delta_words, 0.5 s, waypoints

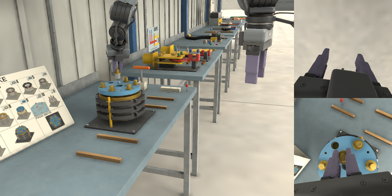R -148 279 1280, -15 87 48, 95 0 30, 17. L 278 191 727, 0 100 0, 56 0 83, 64. Base. Camera 523, -1 32 95, 100 3 0

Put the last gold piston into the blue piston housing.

R left 38 down 20 away 31 ccw 2 close 4 L right 0 B500500500
